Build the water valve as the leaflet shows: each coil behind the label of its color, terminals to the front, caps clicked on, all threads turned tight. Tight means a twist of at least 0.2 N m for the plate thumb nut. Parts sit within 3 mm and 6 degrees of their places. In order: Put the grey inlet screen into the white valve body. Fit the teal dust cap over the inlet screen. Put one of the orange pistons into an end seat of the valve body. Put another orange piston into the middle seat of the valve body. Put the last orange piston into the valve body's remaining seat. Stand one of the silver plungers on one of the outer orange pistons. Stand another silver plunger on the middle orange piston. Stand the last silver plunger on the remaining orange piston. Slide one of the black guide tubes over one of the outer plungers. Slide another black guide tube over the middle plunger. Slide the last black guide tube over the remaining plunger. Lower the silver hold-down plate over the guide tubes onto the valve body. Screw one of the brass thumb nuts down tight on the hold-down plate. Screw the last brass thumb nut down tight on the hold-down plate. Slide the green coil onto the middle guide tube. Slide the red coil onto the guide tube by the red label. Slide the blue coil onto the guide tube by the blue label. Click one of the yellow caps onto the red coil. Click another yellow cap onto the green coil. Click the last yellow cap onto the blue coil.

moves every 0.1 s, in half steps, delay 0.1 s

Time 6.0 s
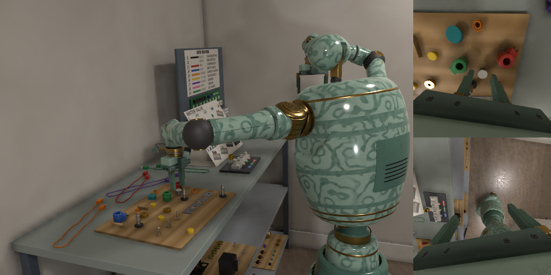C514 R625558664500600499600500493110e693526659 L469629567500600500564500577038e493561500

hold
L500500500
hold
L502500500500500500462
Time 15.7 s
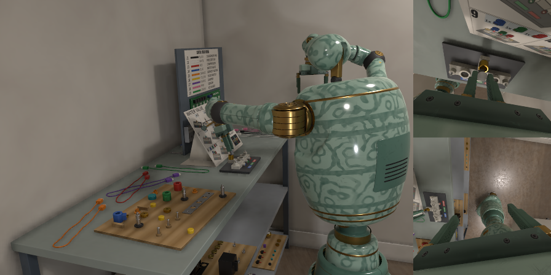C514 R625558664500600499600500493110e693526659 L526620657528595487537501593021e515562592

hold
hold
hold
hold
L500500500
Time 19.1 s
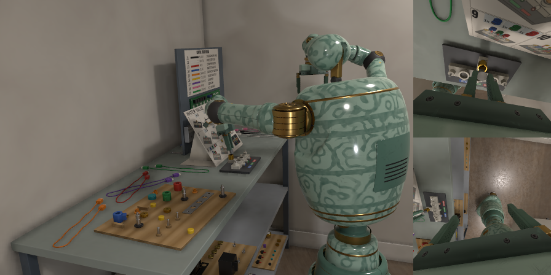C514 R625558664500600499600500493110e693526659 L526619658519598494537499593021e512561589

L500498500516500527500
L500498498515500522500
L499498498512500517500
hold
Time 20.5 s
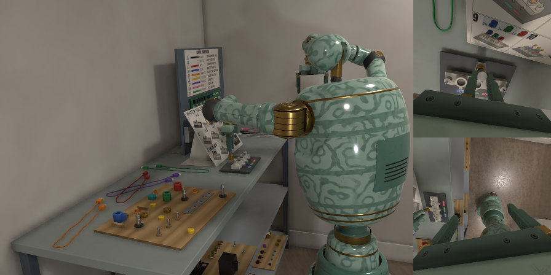C514 R625558664500600499600500493110e693526659 L526620658499600507538494592021e507558585

L500498498
L500496500
hold
hold
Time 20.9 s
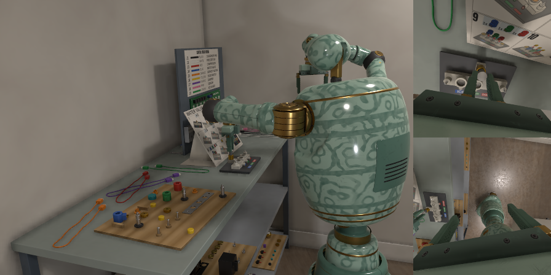C514 R625558664500600499600500493110e693526659 L526621658499600507538494592021e507558585

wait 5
L500502498
L500508500
L500510500
L500510500
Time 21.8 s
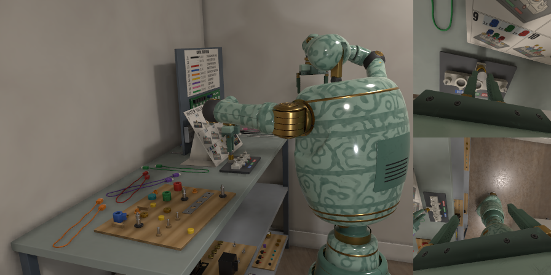C514 R625558664500600499600500493110e693526659 L526621658499600507538494592021e507558585

L500510500
L500510500
L500510500
L500510500
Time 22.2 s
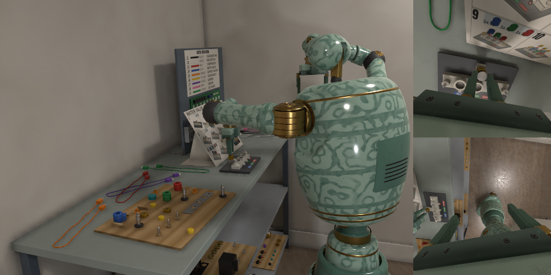C514 R625558664500600499600500493110e693526659 L526624658499600507538494592021e507560585

L500508500
L500506500
hold
L500500500
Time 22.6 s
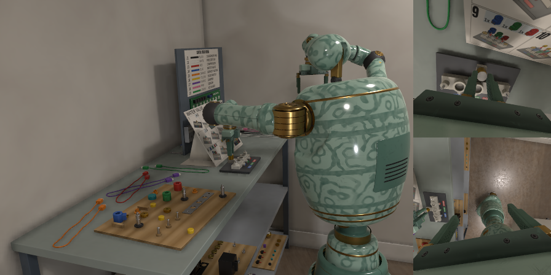C514 R625558664500600499600500493110e693526659 L526625658499600507538494592021e507561585

hold
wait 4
L500498500500500500510
hold
hold
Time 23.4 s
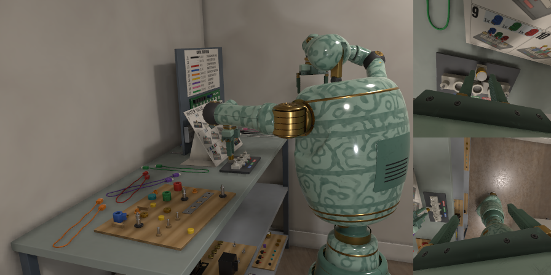C514 R625558664500600499600500493110e693526659 L526625658499600506538495592031e507561585

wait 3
L497480495
L491464487500500502512
L468466461
L444476433
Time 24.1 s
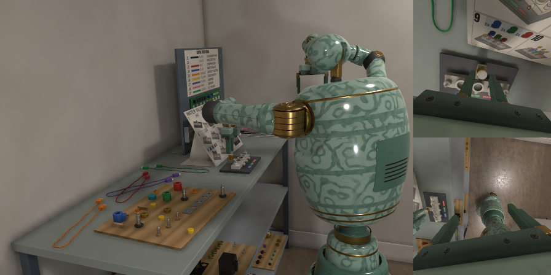C514 R625558664500600499600500493110e693526659 L525621657498600506538495592036e506558584

L431488420
L429494417498500500500
L429496417496500499500
L429496417
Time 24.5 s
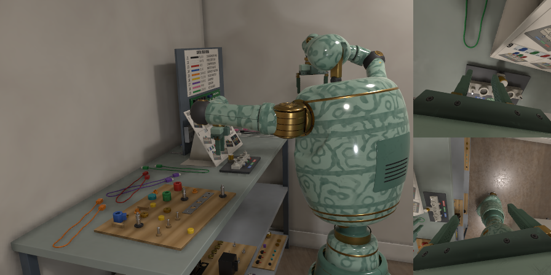C514 R625558664500600499600500493110e693526659 L511618641498600506538495592043e495556568

L428496417
L428498415
L428498415496500499500
L428498417
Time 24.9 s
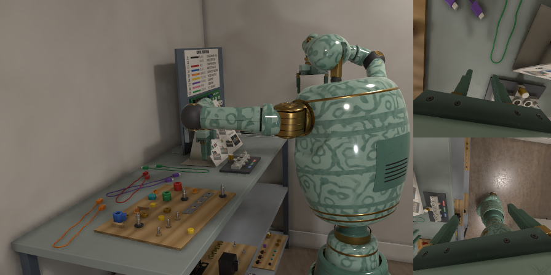C514 R625558664500600499600500493110e693526659 L495617623499600506538495592043e488557548

L429496417
L429496417
L429496417496498501500
L429498417
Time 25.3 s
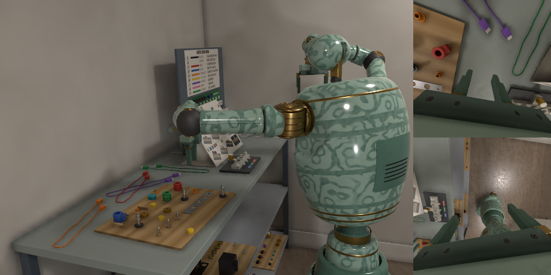C514 R625558664500600499600500493110e693526659 L480617605499600504538496592043e486558531

L429498419
L429496419498500500500
L429496417
L429496417498500501500
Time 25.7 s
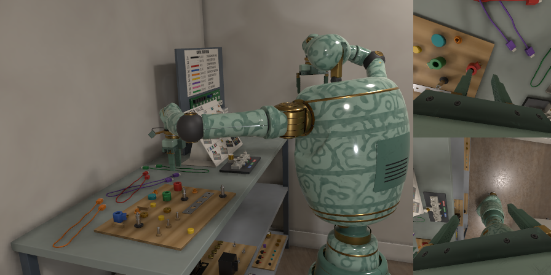C514 R625558664500600499600500493110e693526659 L464616588500600502538498593043e487560518

L429498419498500501500
L432504422
L447514438
L465522459498500501500
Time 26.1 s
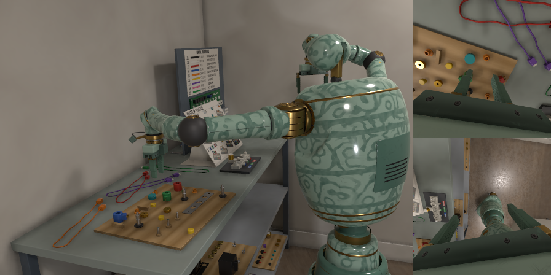C514 R625558664500600499600500493110e693526659 L448616570500600501538499593043e489561509

L482524479
L495520495
L500512498
hold
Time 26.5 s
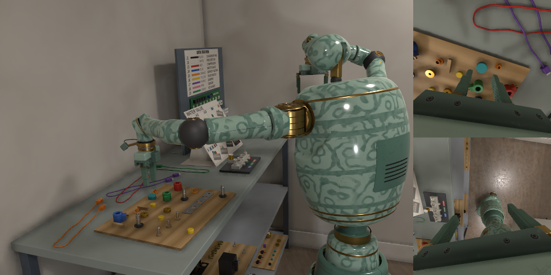C514 R625558664500600499600500493110e693526659 L443621564500600500538500593043e490562508

hold
hold
hold
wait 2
L500514500
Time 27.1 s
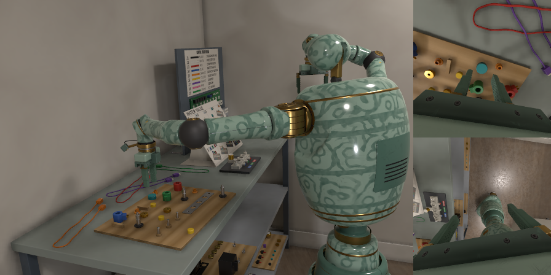C514 R625558664500600499600500493110e693526659 L444622564499600500538500593043e490562508

L500528500
L502534500
L502534499500498500500
L500532498
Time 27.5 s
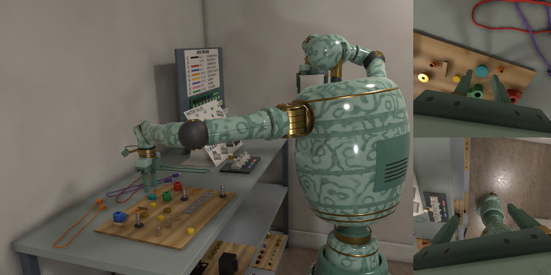C514 R625558664500600499600500493110e693526659 L444628564500600500538500593043e490563509

L500532500
L500524500
L500516498
hold
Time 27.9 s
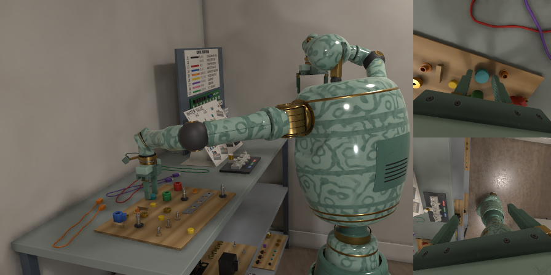C514 R625558664500600499600500493110e693526659 L444634564500600500537500593043e489564510

hold
hold
L502500500500500500460
L502500500500500500460
L500500500500500500468
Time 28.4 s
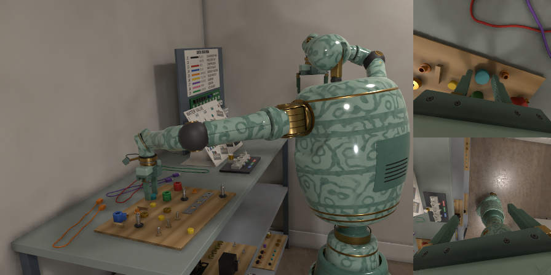C514 R625558664500600499600500493110e693526659 L444635564500600500537500593032e489564510

hold
hold
hold
L500480498
L503460503
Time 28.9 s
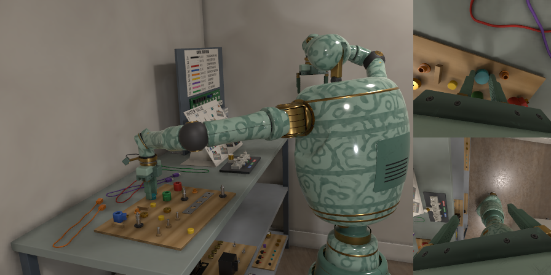C514 R625558664500600499600500493110e693526659 L444634564500600500537500593031e489564510

L522448522
L541446543e496484509
L555462563e492482523
L565482573e490492535
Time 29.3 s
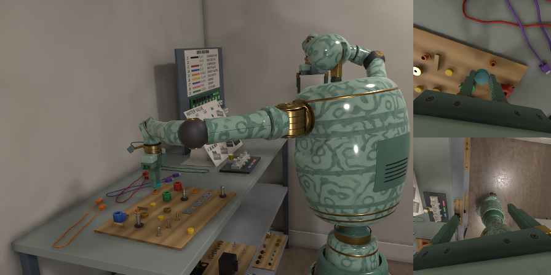C514 R625558664500600499600500493110e693526659 L450624571499600500537500593031e489562509

L568492578e491496539
L568492576500502498500
L568490576
L570492577500500498500
